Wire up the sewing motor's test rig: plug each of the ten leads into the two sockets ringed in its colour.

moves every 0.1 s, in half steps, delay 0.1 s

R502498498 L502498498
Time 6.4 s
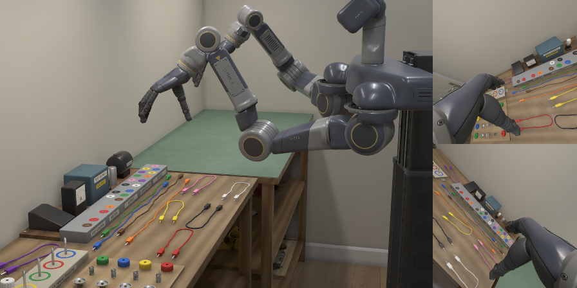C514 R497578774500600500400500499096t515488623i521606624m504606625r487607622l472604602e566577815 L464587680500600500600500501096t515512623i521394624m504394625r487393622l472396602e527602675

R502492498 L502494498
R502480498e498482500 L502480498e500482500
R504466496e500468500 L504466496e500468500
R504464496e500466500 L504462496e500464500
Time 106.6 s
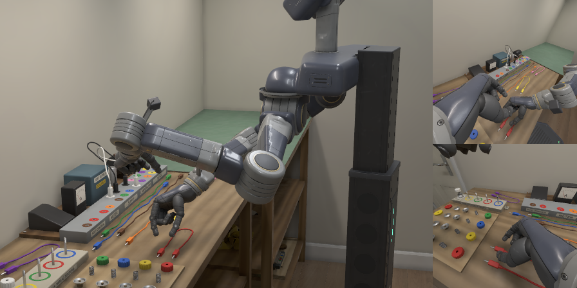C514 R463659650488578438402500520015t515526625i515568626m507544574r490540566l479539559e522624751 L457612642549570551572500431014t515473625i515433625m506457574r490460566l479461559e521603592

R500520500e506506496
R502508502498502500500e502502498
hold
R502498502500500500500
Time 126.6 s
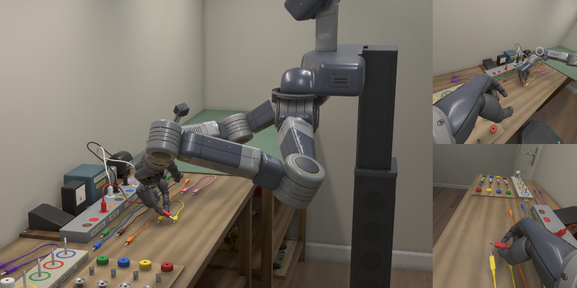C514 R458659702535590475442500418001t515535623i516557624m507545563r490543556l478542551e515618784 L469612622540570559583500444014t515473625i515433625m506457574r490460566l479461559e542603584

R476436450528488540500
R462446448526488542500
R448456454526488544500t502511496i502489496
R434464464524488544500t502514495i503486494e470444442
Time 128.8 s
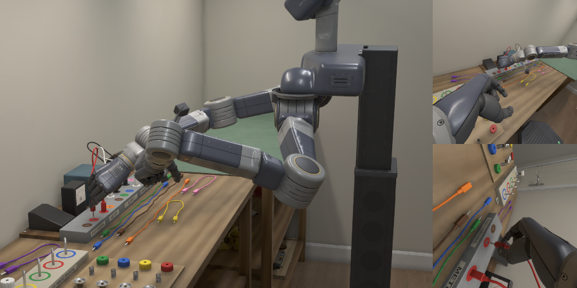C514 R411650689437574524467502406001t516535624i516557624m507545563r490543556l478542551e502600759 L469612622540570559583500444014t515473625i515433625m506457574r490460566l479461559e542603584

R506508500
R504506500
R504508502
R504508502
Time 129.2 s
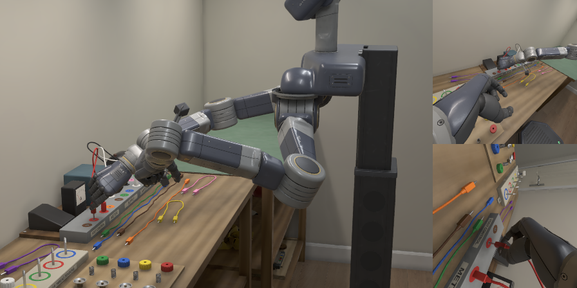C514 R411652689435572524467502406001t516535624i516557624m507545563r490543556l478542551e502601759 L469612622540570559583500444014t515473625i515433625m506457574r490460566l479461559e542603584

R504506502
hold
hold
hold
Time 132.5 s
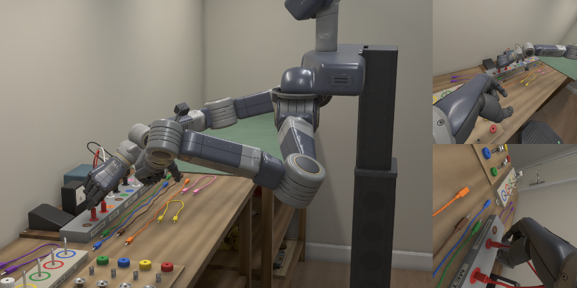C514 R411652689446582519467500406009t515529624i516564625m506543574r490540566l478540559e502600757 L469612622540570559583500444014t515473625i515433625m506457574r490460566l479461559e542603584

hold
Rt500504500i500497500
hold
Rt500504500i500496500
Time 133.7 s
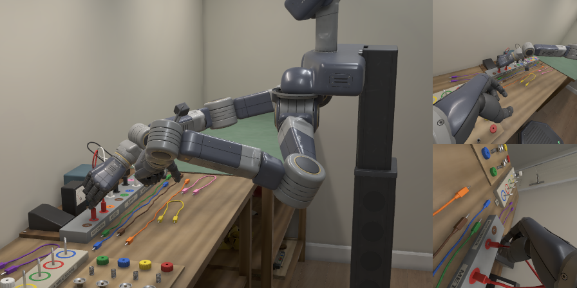C514 R410651689446582519467500406000t515536625i516555626m506543574r490540566l478540559e502600757 L469612622540570559583500444014t515473625i515433625m506457574r490460566l479461559e542603584

Ri502490496
R504500502t501511497m500500497r500500497
R506506502t501511496i501489496m500500497r500500497l501501498
R506514502t501512496m500500497r500500497l500501498
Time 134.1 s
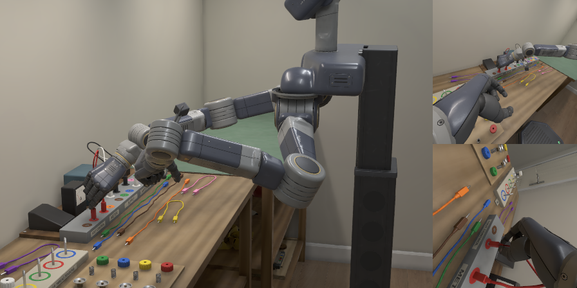C514 R410651689446582519467500406000t515538624i517555625m506543570r490540563l479540556e502600757 L469612622540570559583500444014t515473625i515433625m506457574r490460566l479461559e542603584

R506520504t502514495i502486495m500500497r500500497l500500498
R506524504t503516494i503484494m500500497r500500497l500500498
R506528506t504518493i503482493m500500497l500501498
R506532506t505520492i504480491m500500497r500501498l500501498
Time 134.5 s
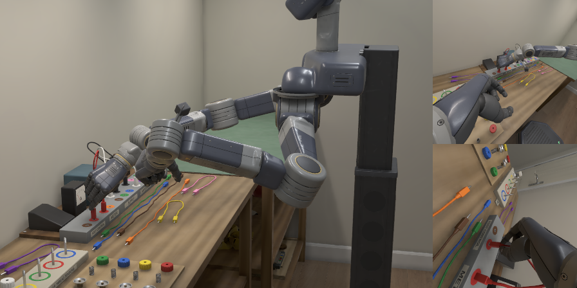C514 R411652689444581518467499406000t512539624i516555625m506544567r490540559l479540553e502601757 L470611622539571559583500444014t515473625i515433625m506457574r490460566l479461559e542603584

R506538508t505522491i504478490m500500497l500501498
R508544510m500501498r500501499
R508548512m500501498r499501499
R508552512
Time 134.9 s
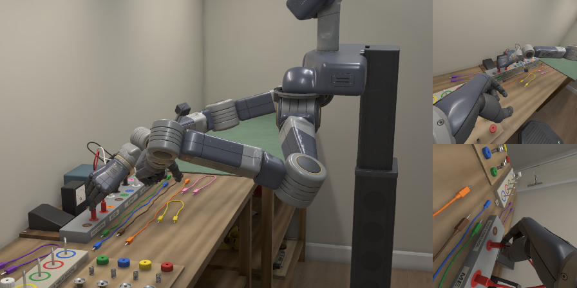C514 R411653688443580517468497405000t510539623i516554625m506544564r490541557l478542551e502602757 L470611622539571559583500444014t515473625i515433625m506457574r490460566l479461559e541603584

R508552512t507520492i503482492r499501499
Rt509521492i504480491r500502499
Ri503478490
hold
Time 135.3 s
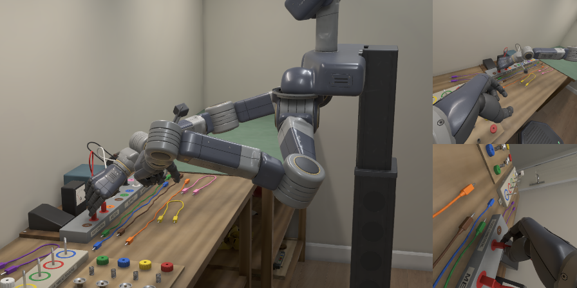C514 R410656689444581518467498406000t503544621i516555625m506545563r490542556l478542551e503603756 L469612622540570559583500444014t515473625i515433625m506457574r490460566l479461559e541603584

hold
hold
hold
R510522508t514514495i504481491m500500501
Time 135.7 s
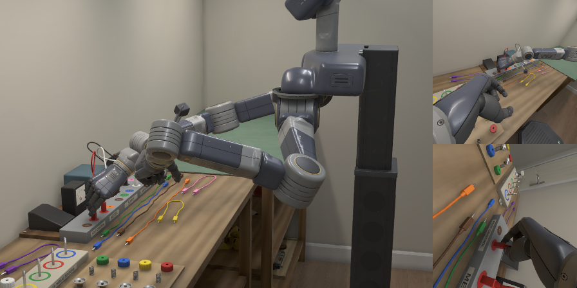C514 R410656689444581518467498405000t502544621i516555625m506545563r490543556l478542551e503603756 L469612622540570559583500444014t515473625i515433625m506457574r490460566l479461559e542603584

Rt513502500i501492496m500500504r500498504l501498502
R508516504502500498500t512489503i499506500m500499508r500497508l501498505
R506508502t512490504m500499509r500498506l501498508
R506500498500502500500t514483504i499511501r500499504l500499506
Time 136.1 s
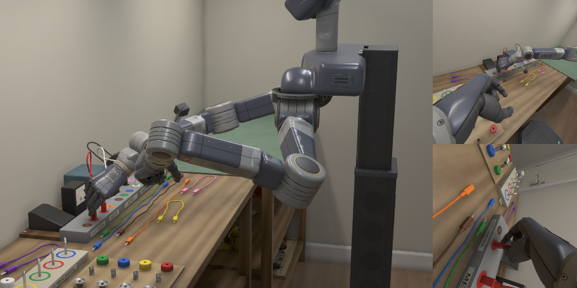C514 R410656689444581518468498405000t503541621i516557625m506544568r490540561l479540554e503603756 L469612622540570559583500444014t515473625i515433625m506457574r490460566l479461559e542603584

R508492496t516482504m500499504r500500504
R516482496500500500500t517482503i500505500m500500502r500500503
R524462494t509493501
R530444498498502498500t498501500e492470526
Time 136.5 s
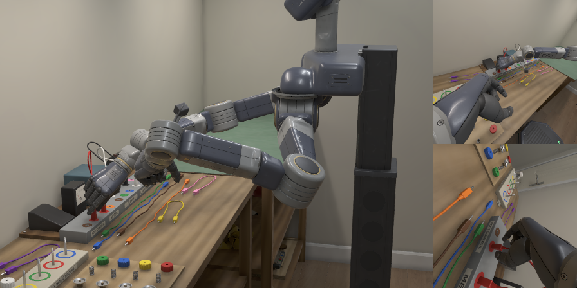C514 R412653688444581518467498406017t520523625i515566625m507543574r490540566l479539559e502602757 L469612622540570559583500444014t515473625i515433625m506457574r490460566l479461559e542603584

R534432504498504494500t495504500
R538420522494512486500t495504499
R542414544490518478500
R550418570488522474500e504462566
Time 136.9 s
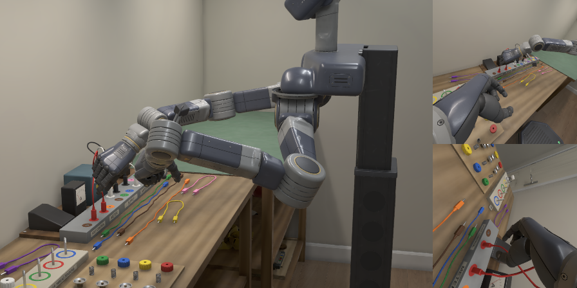C514 R419638690451585518461498408014t516526625i515566625m507544574r490540566l479539559e501595765 L469612622540570559583500444014t515473625i515433625m506457574r490460566l479461559e542603584

R556428588486524472500e512468578
R560438598486522472500e522474586
R564448602486520474500
R566456604486520476500
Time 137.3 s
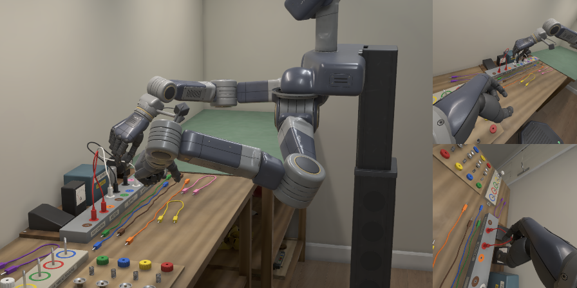C514 R432623709471595516446498416014t515526624i515566625m507544574r490540566l479539559e504588783 L469612622540570559583500444014t515473625i515433625m506457574r490460566l479461559e542603584

R568460606486518478500e550498590
R568464608486516480500e558500588
R570468608486518480500e564508580
R570474610484518480500e570512574
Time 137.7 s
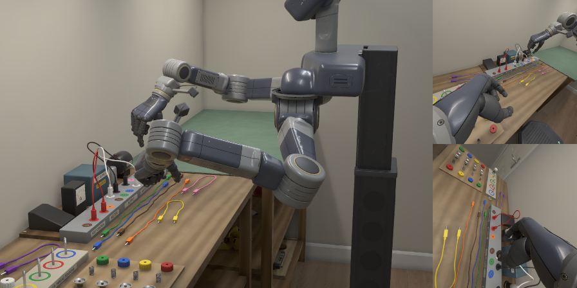C514 R445616729486599509436498423014t515526624i515566625m507544574r490540566l479539559e515588803 L469612622540570559583500444014t515473625i515433625m506457574r490460566l479461559e542603584

R570476610484516482500e578518570
R570480612484516484500e582520562
R570480612484516484500e584518554
R570484612482516484500e588522546
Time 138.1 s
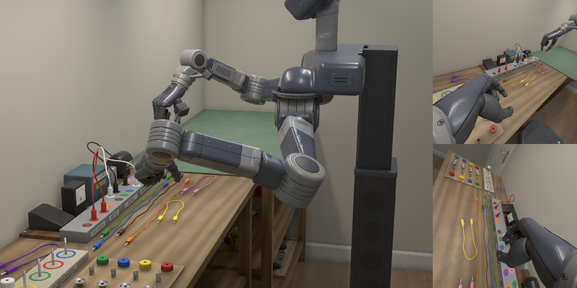C514 R462610756500600497425498434014t515526624i515566625m507544574r490540566l479539559e532591819 L469612622540570559583500444014t515473625i515433625m506457574r490460566l479461559e542603584

R570486612482516484500e590526538
R572490614480518484500e588526528
R572492614478518484500e586528520
R572496614476520486500e582526512
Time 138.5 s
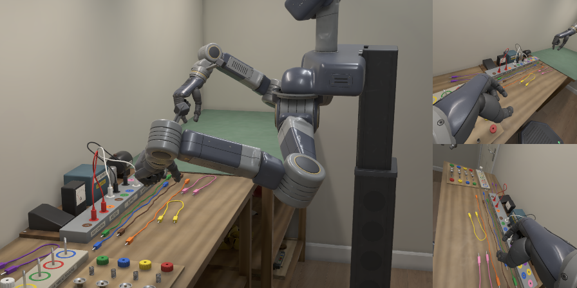C514 R478608780511598482417499445014t515526624i515566625m507544574r490540566l479539559e553597828 L469611622540570559583500444014t515473625i515433625m506457574r490460566l479461559e541603584

R572500614476522486500e580526506
R570506612472524484500e574526500
R566512604468524484500e564524496
R554516584470522488500e550522494
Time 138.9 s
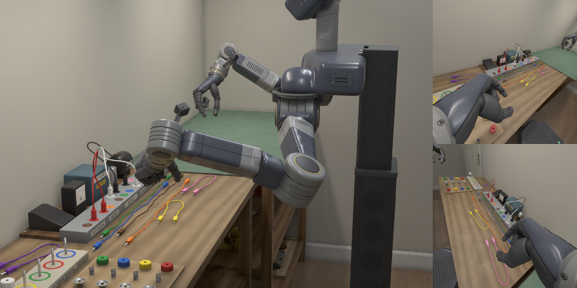C514 R494608803516591461408499460014t515526624i515566625m507544574r490540566l479539559e571603830 L469611622540570559583500444014t515473625i515433625m506457574r490460566l479461559e541603584

R538518562476520490500e534520492
R522514534486512494500e518512494
R510506512494506498500
R504502502
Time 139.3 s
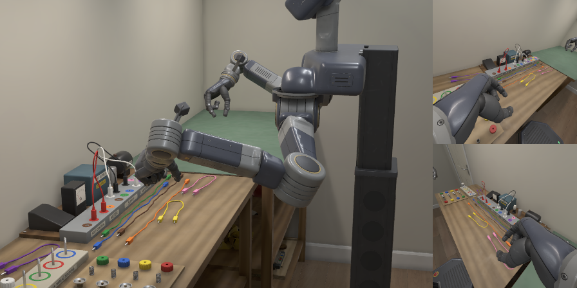C514 R501611814515582445404499472014t515526624i515566625m507544574r490540566l479539559e580607828 L469611622540571559583500444014t515473625i515433625m506457574r490460566l479461559e541603584

hold
hold
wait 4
R500500498
hold
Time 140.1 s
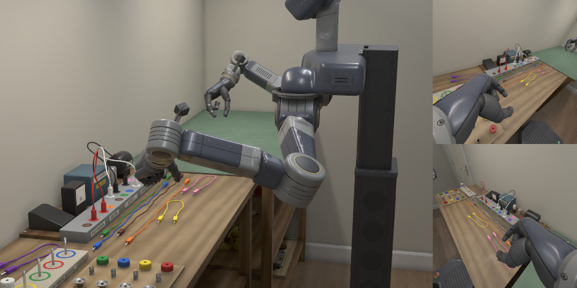C514 R501611814515582445404500473014t515526624i515566625m507544574r490540566l479539559e580608828 L469611622540570559583500444014t515473625i515433625m506457574r490460566l479461559e541603584

R502500498
hold
hold
B500499499
B501495489
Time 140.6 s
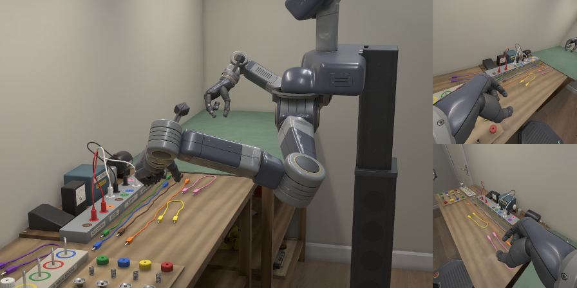C514 R500611814515582445404500473014t515526624i515566625m507544574r490540566l479539559e580608828 L469611622540570559583500444014t515473625i515433625m506457574r490460566l479461559e541603584

B501487472
B501480456
R506502510498500500500 B501476450
R506502508 B502478454
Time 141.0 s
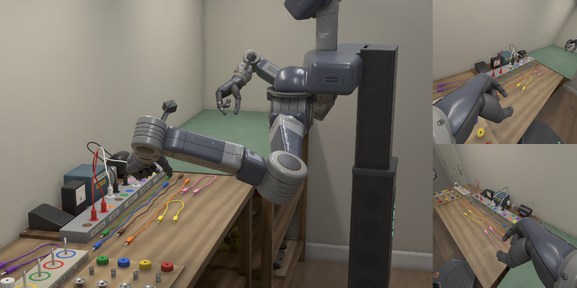C514 R513611827510582444402500482014t515526624i515566625m507544574r490540566l479539559e590608833 L463612639545570555577500436014t515473625i515433625m506457574r490460566l479461559e533603593

B502484467
B501493486
hold
hold
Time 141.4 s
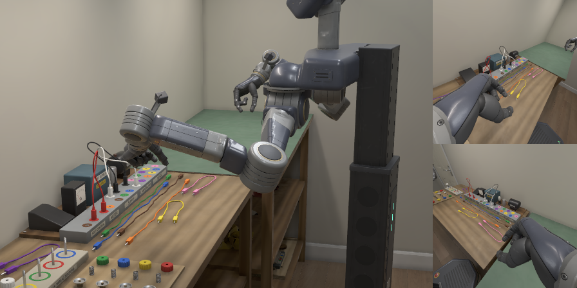C514 R525612840505582442400499490014t515526624i515566625m507544574r490540566l479539559e605608838 L460611657549571550572500430014t515473625i515433625m506457574r490460566l479461559e524603605

hold
hold
hold
hold
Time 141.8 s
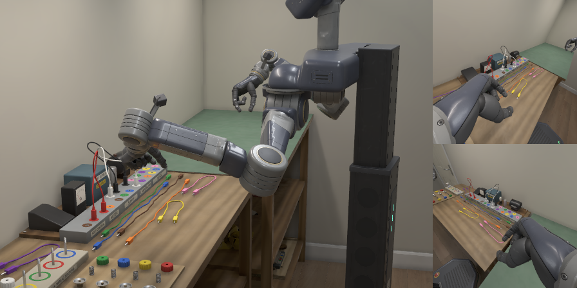C514 R524611838506582443401500490014t515526624i515566625m507544574r490540566l479539559e604608838 L459612654549570551572500430014t515473625i515433625m506457574r490460566l479461559e524603604

hold
hold
L502502500t500499499i500499500
L502504508498504504500t500494499i500504500m500500499
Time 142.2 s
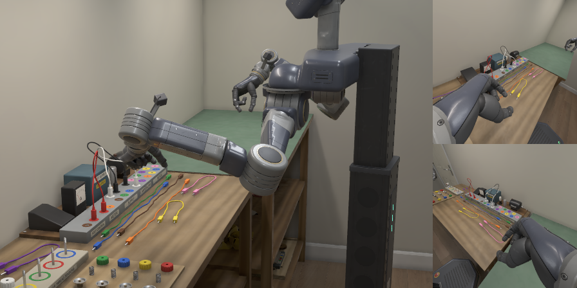C514 R524611838506582443401500490014t515526624i515566625m507544574r490540566l479539559e604608838 L460612655549570551572500430014t515473625i515433625m506457574r490460566l479461559e524603605

L502512530490510510500t500496500i500502500m500499500
L500522556484518516500t500497500i500504500
L500532584482524522500t500497500i500504500e468502512
L498536606480526526500t500496500e460502516
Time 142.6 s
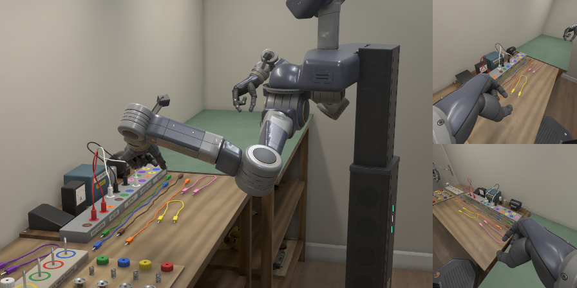C514 R524611838506582443401500490014t515526624i515566625m507544574r490540566l479539559e604608838 L459615661548577542566500425009t515469624i516435625m506456574r490460566l479461559e521603606

L500536618482524526500i500504500m500501500e450502522
L500532622484522526500t500499500i500501500e442502528
L500528624488520524500t500493498i501508498m500500498r500500499l500500499e436498534
L500526624490518522500t500498499i500503499m500500499r499500500l501500500e430494542
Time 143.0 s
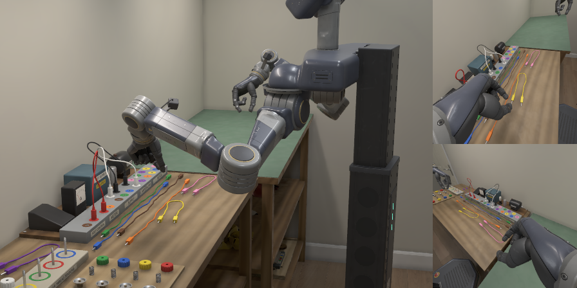C514 R524612838506582443401500490014t515526624i515566625m507544574r490540566l479539559e604608838 L458623686538590522550500414003t515466624i516440625m506457574r490460566l479461559e511604610

L500526624490518522500t500491497i501509497m500500498r500500498l500500499e426492550
L500526624492518522500t499503501i499498501m500500501r500500501l500500501e424490560
L500524624494516522500t500497499i500503499m500500501r500500499l500500499e424488572
L498524624494516522500t501490496i502510496m500500498r500500497l500499498e426488582
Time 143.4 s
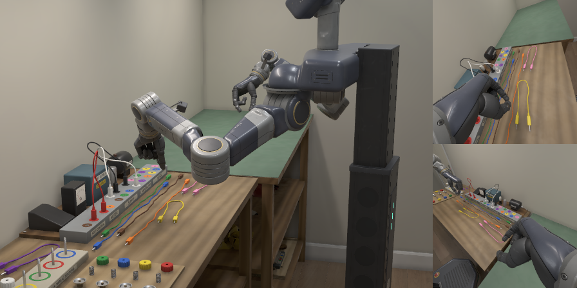C514 R524611838506582443401500490014t515526624i515566625m507544574r490540566l479539559e604608838 L457630716523597509535500406000t515461623i516445624m506456573r490460565l478461559e494602621

L498524624494516522500t500504501i499496501m500500501r500500501l500500501e430486590
L500524624496514520500t500498500i500501500m500500499r500500501l501500500e438486596
L498524622496514520500t500502501i499497501m500500497r500499498l501500498e446488604
L498526622496516522500t501493498i501506498m500500497r500500497e456492610
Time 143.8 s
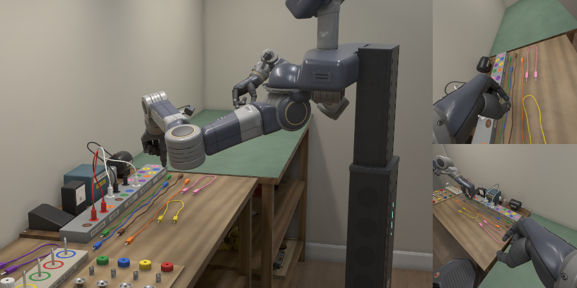C514 R524612838506582443401500490014t515526624i515566625m507544574r490540566l479539559e605608838 L456636744509600502523500403000t515460623i517446624m506456573r490460565l479461559e479598641

L498526622498516524500t500505502i499496502m500500502r500500502l500500502e466490614
L498526622498516524500r500500502l500500502e476490616
L498526620498518524500m500500502r500500502e488496616
L498528620500518524500m500500501r500500501l500500501e498498618
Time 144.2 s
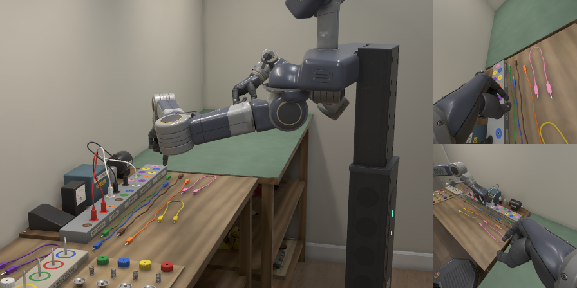C514 R524612838506582443401500490014t515526624i515566625m507544574r490540566l479539559e605608838 L455642771492600499510499400000t515463624i516443626m506456574r490460565l479461559e471596666

L496532620502518526500e510502614
L496534618502520530500e520504616
L498538612504524532500e530512606
L498540602504526534500e538518598
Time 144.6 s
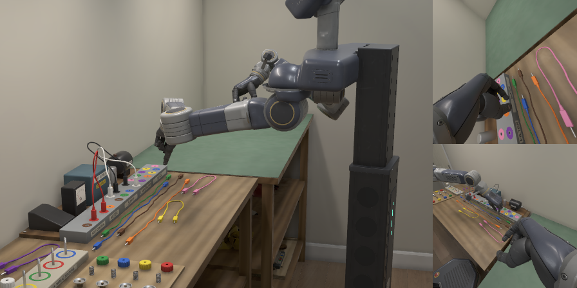C514 R524612839506582443401500490014t515526624i515566625m507544574r490540566l479539559e605608838 L454649799472596502493500400000t515465625i516442626m506457574r490460566l479461560e472596691

L498538580506524532500e536520576
L498534556506520526500e530518552
L496522528504512518500
L498508508504504508500
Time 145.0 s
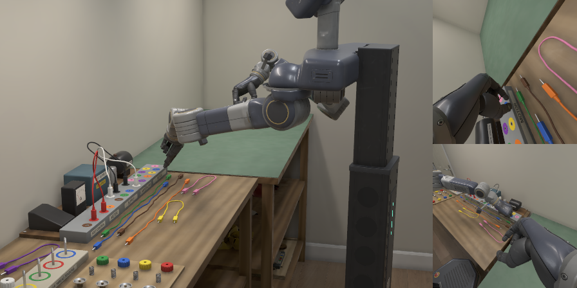C514 R524612839506582443401500490014t515526624i515566625m507544574r490540566l479539559e605608838 L454657816453588511476499403000t515465625i516442626m506457574r490460566l479461560e480599708

L500502500
hold
hold
L500498496
hold
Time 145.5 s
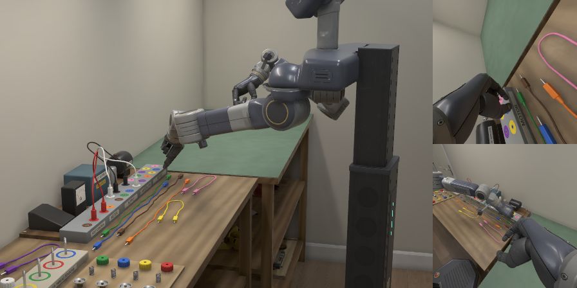C514 R524612838506582443401500490014t515526624i515566625m507544574r490540566l479539559e605608838 L453658817452587512476500403000t515465625i516442626m506457574r490460566l479461560e481600709

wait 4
L502498496
L502496494
hold
L500498496
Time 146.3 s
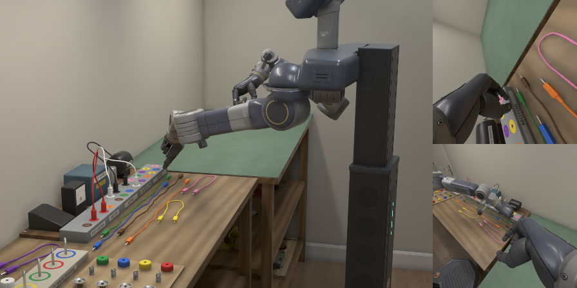C514 R524612839506582443401500490014t515526624i515566625m507544574r490540566l479539559e605608838 L453658816452587512476500403000t515465625i516442626m506457574r490460566l479461560e480600709

hold
hold
L502502498
L500508498
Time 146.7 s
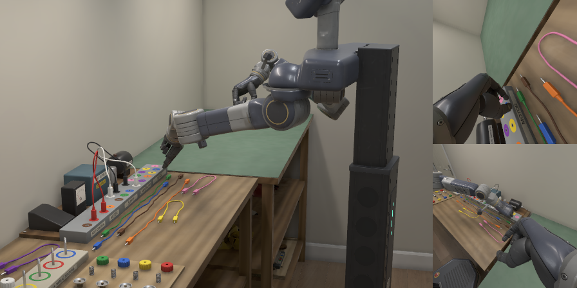C514 R524612838506582443401500490014t515526624i515566625m507544574r490540566l479539559e605608838 L453658816452587512476500403000t515465625i516442626m506457574r490460566l479461560e480600709

L500518500
L498526500
L496528500
L496528498
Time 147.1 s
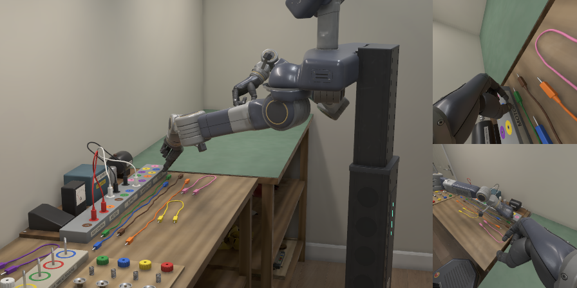C514 R524612838506582443401500490014t515526624i515566625m507544574r490540566l479539559e605608838 L452661817452587512476500403000t515465625i516442626m506457574r490460566l479461560e482602710

L500522498
L502516498
L506510496
L514506494
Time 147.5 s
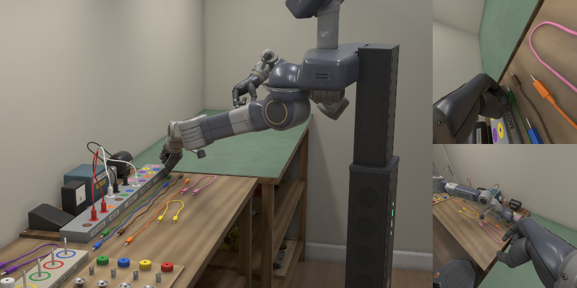C514 R524612839506582443401500490014t515526624i515566625m507544574r490540566l479539559e605608838 L452667817452587512476500403000t515465625i516442626m506457574r490460566l479461560e483605711

L518502492
L518500492i500499500
L520498492
L520496492e494492496
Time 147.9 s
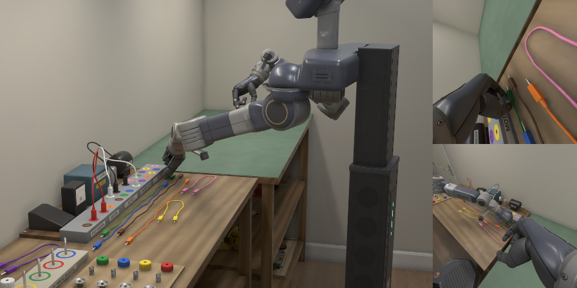C514 R524612838506582443401500490014t515526624i515566625m507544574r490540566l479539559e605608838 L455668816452587512476500403000t515465625i516442626m506457574r490460566l479461560e483606710

L510484494
L502472496
L500474498
L500480498t500501500i500499500
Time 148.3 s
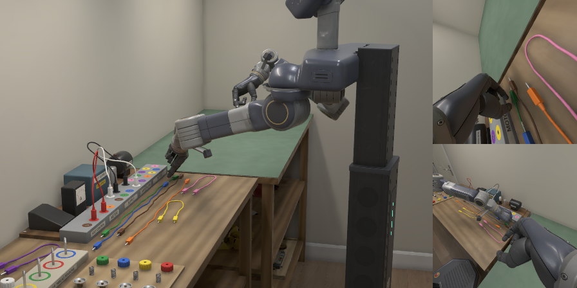C514 R524612839506582443401500490014t515526624i515566625m507544574r490540566l479539559e605608838 L457665815452587512476500403001t515465625i516441626m506456574r490460566l479461560e481603708

L500488498
L500492498500496498500t500503500i500497500
L502490498498486490500t500506500i499494500
L502484498496476482500t500503500i499497500
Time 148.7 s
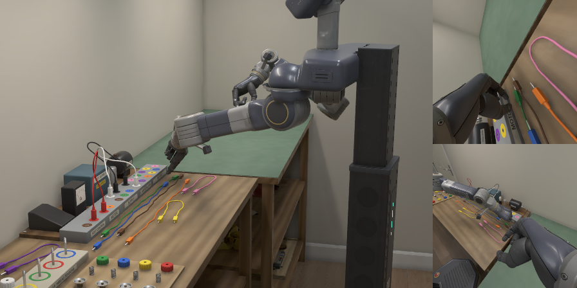C514 R524612838506582443401500490014t515526624i515566625m507544574r490540566l479539559e605608838 L456663816452587511477500403003t515466625i516440626m506456574r490460566l479461560e481602709

L500480498496468474500t500506500i499494500
L498478498498462468500
L500478496502458466500
L500480494504456468500e504486512
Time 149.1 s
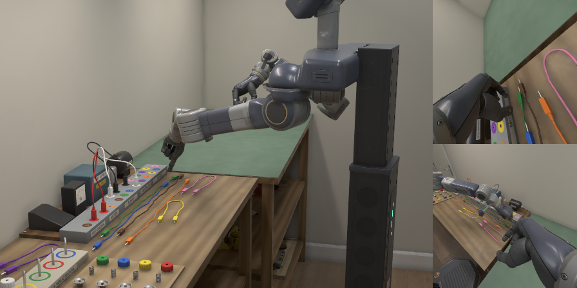C514 R524612839506582443401500490014t515526624i515566625m507544574r490540566l479539559e605608838 L457659815468595500500500400012t515472625i515434626m506456574r490460566l479461560e482600713

L500482494506458468500e502488508
L500484492508458468500e500498500
L500490490512458468500e494502492
L502492490514458470500
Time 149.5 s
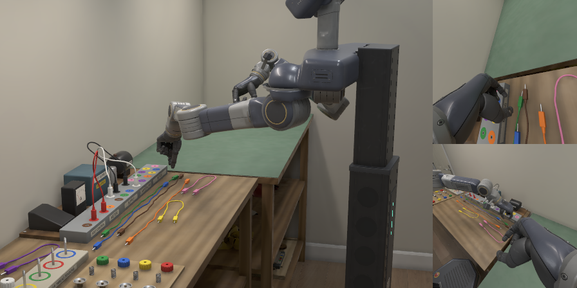C514 R524612838506582443401500490014t515526624i515566625m507544574r490540566l479539559e605608838 L458656815494600498533500406014t515474625i515433626m506456574r490460566l479461560e482598713

L500492488516458472500
L502496488518458472500
L504498488520458472500
L504498488524458476500
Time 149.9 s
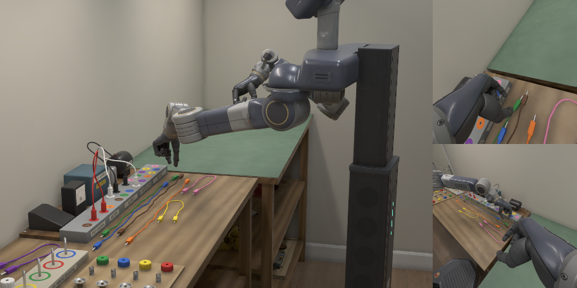C514 R524612838506582443401500490014t515526624i515566625m507544574r490540566l479539559e605608838 L458655813515598512561500421014t515474625i515433626m506456574r490460566l479461560e480600708

L504502488526458478500
L504504488526458478500e494524466
L504508488528456480500e500532468
L506512488530458484500
